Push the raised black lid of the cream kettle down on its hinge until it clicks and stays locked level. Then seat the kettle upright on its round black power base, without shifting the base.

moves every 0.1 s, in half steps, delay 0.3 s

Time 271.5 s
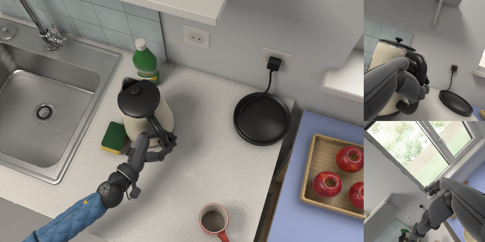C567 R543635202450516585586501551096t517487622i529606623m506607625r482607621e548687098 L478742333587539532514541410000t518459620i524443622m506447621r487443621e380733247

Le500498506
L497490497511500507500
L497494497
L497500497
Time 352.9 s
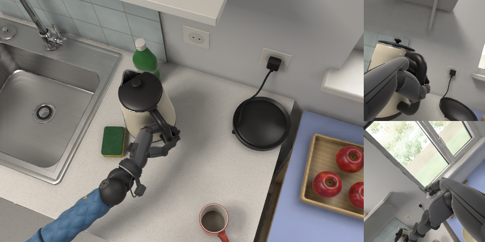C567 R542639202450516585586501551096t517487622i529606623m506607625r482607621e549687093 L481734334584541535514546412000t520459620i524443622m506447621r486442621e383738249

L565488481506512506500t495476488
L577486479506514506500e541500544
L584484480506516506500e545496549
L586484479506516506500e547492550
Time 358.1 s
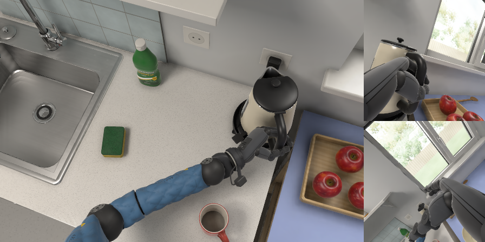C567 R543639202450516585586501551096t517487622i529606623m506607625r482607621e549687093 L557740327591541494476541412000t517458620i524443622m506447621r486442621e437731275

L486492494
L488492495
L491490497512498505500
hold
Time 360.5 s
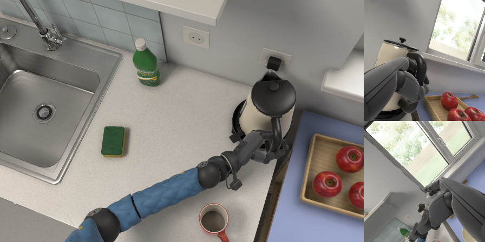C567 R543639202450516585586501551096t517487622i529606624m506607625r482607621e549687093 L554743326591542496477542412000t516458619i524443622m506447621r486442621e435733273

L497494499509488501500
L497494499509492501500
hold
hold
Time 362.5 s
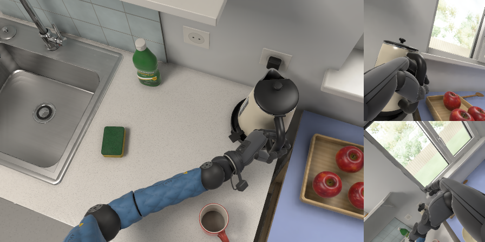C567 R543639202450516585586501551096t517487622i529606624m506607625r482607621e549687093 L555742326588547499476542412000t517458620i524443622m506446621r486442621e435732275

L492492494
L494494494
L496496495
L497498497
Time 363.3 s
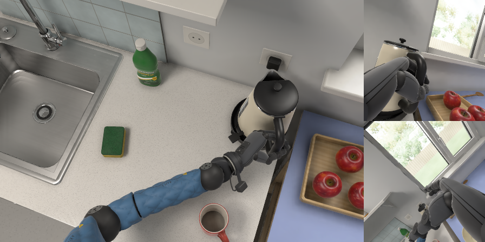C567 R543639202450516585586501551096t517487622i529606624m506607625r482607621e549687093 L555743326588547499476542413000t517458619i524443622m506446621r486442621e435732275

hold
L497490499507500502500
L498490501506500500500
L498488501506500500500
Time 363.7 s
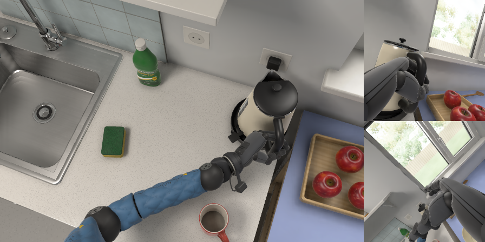C567 R543639202450516585586501551096t517487622i529606624m506607625r482607621e549687093 L555744326588548499476543413000t517458619i524443622m506446621r486442621e435732274

L498490501506500500500
L499490503506500500500
L501490502506500500500
L501490502506500500500
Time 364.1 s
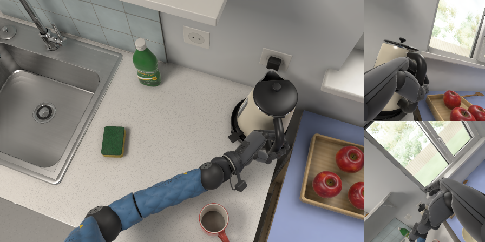C567 R543639202450516585586501551096t517487622i529606623m506607625r482607621e549687093 L555744327588547498476542412000t517458619i524443622m506446621r486442621e435732275

L498490501504500501500
L498490501504500501500
L498490501506500498500
hold
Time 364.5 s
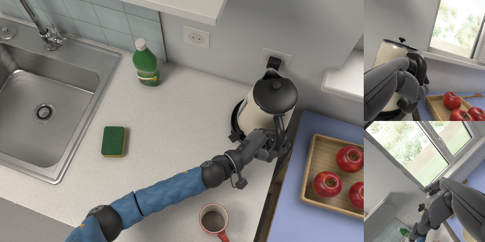C567 R543639202450516585586501551096t517487622i529606623m506607625r482607621e549687093 L556743328589546498477541412000t517457619i524443622m506446621r486442621e436732275

L497494499
L497494499507500502500
hold
hold
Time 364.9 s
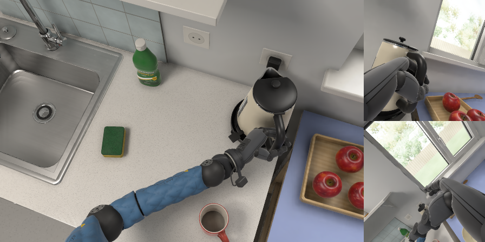C567 R543639202450516585586501551096t517487622i529606624m506607625r482607621e549687093 L556743328590544497477539411000t516457619i524443622m506446621r486442621e437731275

L497492499506502500500
L500492500
L503492501
L503492501507502502500
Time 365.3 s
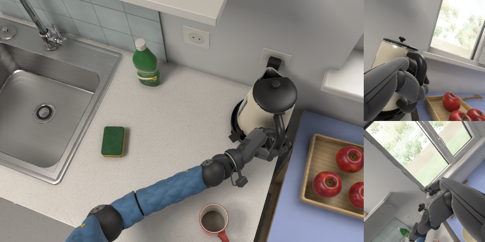C567 R543639202450516585586501551096t517487622i529606624m506607625r482607621e549687093 L556743328590544497477539411000t516457619i524443622m506446621r486442621e437731275

L502490499
L502490499506502500500
hold
L501492497506504500500
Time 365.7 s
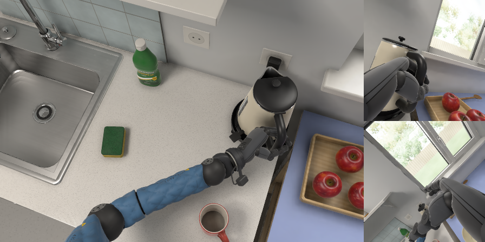C567 R543639202450516585586501551096t517487622i529606624m506607625r482607621e549687093 L557743328590544495476539411000t516457619i524443622m506446621r486442621e438730276

hold
hold
hold
hold
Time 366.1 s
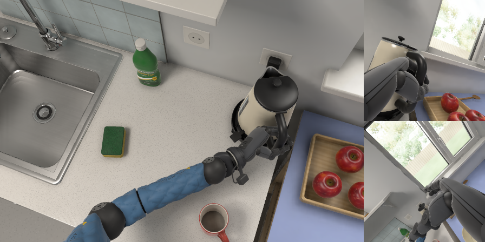C567 R543639202450516585586501551096t517487622i529606623m506607625r482607621e549687093 L558743329590543494475539411000t516457619i524443622m506446621r486442621e438730277

L495492497508500499500
L493494498508500498500
L493494498505500496500
L492494501505500496500
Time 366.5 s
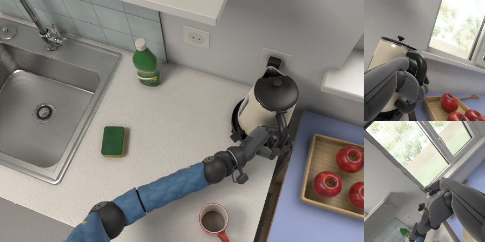C567 R543639202450516585586501551096t517487622i529606624m506607625r482607621e549687093 L558743329590543494475539411000t516457619i524443622m506446621r486442621e438729277

L491494499505502496500
L492494501t502477489
L494494500506500498500
hold
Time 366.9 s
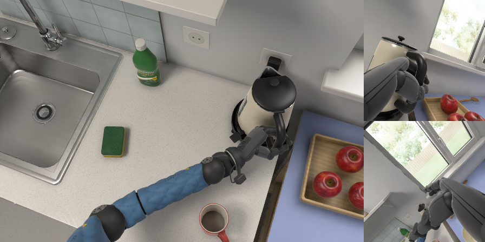C567 R543639202450516585586501551096t517487622i529606623m506607625r482607621e549687093 L557743329592539494477539411000t516457619i524443622m506446621r486442621e438731275

hold
hold
L496498501496500499500t501488495i500506498
L496500501t499500500i500501500
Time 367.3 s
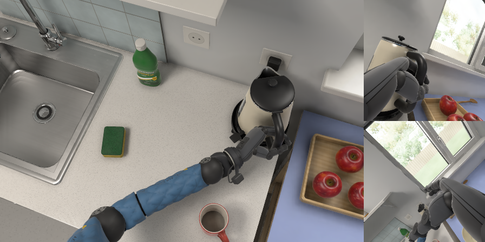C567 R543639202450516585586501551096t517487622i529606624m506607625r482607621e549687093 L556743329593537493478539411000t516457619i524443622m506446621r486442621e438732274

Lt500501500i500499500m500499500r500499500
L496498501t500501500i500498500m500498500r500498500
Lt500501499i500498500m500497500r500497500
L497498499t500501499i500497500m500496500r500496500
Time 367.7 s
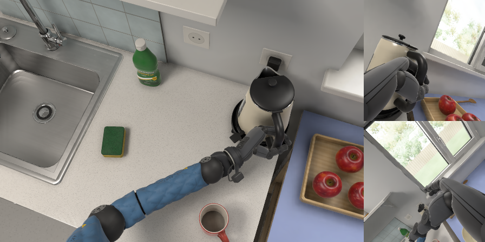C567 R543639201450516585586501551096t517487622i529606624m506607625r482607621e549687093 L556743329593537492478536410000t516458619i524443622m506446621r486442621e438731275

L497498497t500508502i501492502m500492502r499491500
L496500495t500513504i501491502m500491503
Lt500513504m500492503r499493500
L495500497t500507502i500495501m500494502r499494500
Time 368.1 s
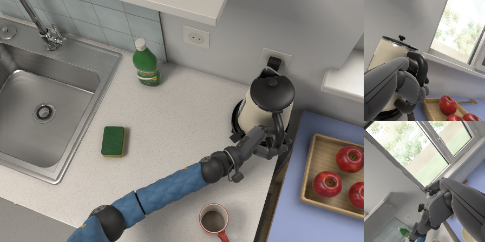C567 R543639202450516585586501551096t517487622i529606624m506607625r482607621e549687093 L556743329593537492478537410003t517461619i525440622m506443621r486439621e438731275

L494498496496496501500t500505501i501493501m500495501r499492500
L494498496492492501500t500502500
L494496496486486502500t500505500i501492500m500494500r499490500
L494494496482482504500t500502500i500497500m500498500r499494501
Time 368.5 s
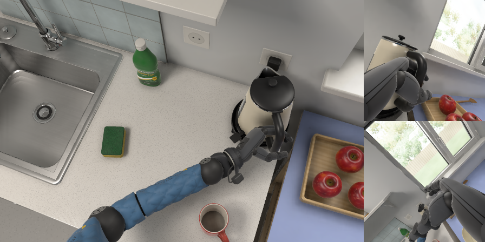C567 R543639201450516585586501551096t517487622i529606624m506607625r482607621e549687093 L556743328593537492478537410026t516474623i526431624m506433624r486433620e438732274

L492490494480480502500t500506500i500496499m500494500r499491500
L491486497480480502500t500504500i500501500m500497500r500499500
L484482501480480502500t500507500i500498500m500494500r500499500
L476480504481480500500t500503500i500501500m500497500r500502500
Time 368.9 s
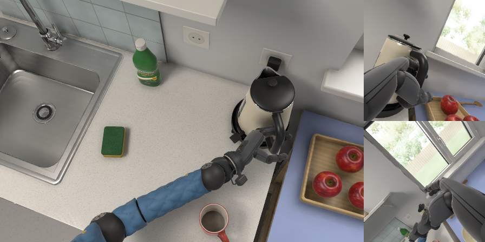C567 R543639202450516585586501551096t517487622i529606624m506607625r482607621e549687093 L555743328592538498486528405037t516478624i526422625m506428624r485423621e438735270

L470482503487484500500t500505500i500497500m500495500r500498500
L463480503492490501500t501502500i500499500m500498500r500499500
L458472499t501506500i500495500m500495500r500495500
L455464496t500502500i500498500m500498500r500498500
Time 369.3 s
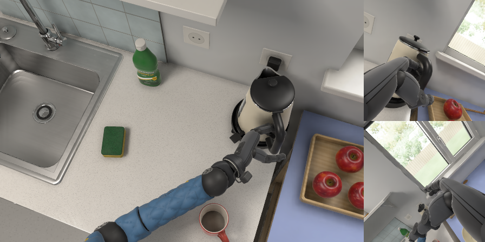C567 R543639202450516585586501551096t517487622i529606623m506607625r482607621e549687093 L552740329592540506501513401046t516484624i526421625m506422624r485421621e440737265

L449458493t500507500i501493500m500493500r499493500
L447456492t500502500i500498500m500498500r500498500
L447456492t500507500i501494500m500494500r499494500
L452460494t500503500i500498500m500498500r500498500
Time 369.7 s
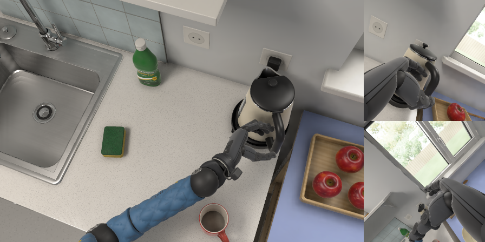C567 R543639202450516585586501551096t517487622i529606624m506607625r482607621e549687093 L543734329591540509506509401054t517488624i527418625m506418624r484418621e434739265

L465470495t500506500i501494500m500494500r499494500
L480482496t500504500
L491490497
hold
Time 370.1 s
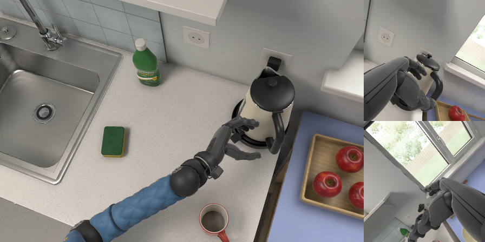C567 R543639202450516585586501551096t517487622i529606624m506607625r482607621e549687093 L532725328591540509506509401065t517494624i527413625m506413625r484412621e424739268

hold
hold
hold
L498498501
L498500501
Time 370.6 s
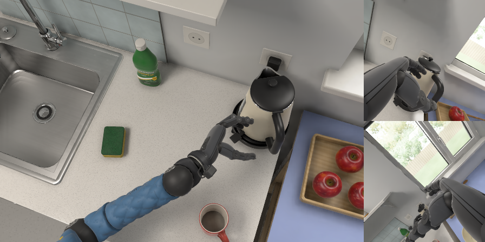C567 R543639202450516585586501551096t517487622i529606624m506607625r482607621e549687093 L529723327591540509506509401073t517497624i528409625m506409624r483408621e421738268

L498502501
hold
hold
hold
hold
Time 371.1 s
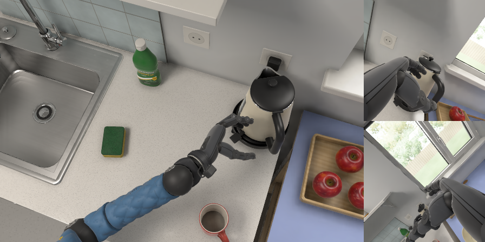C567 R543639202450516585586501551096t517487622i529606624m506607625r482607621e549687093 L529724328591540509506509401073t517497624i528409625m506409624r483408621e421738268

hold
hold
hold
hold
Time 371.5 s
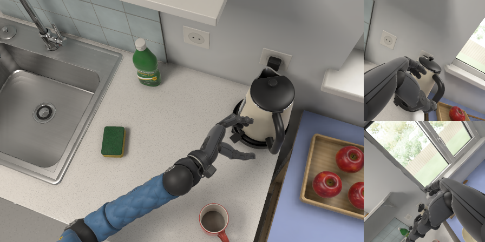C567 R543639202450516585586501551096t517487622i529606623m506607625r482607621e549687093 L529724328591540509506509401073t517497624i528409625m506409624r483408621e421738268

hold
hold
hold
hold
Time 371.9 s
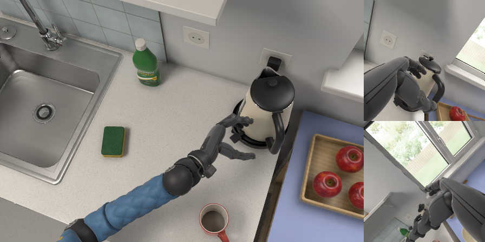C567 R543639202450516585586501551096t517487622i529606624m506607625r482607621e549687093 L529724328591540509506509401073t517497624i528409625m506409624r483408621e421738268

done
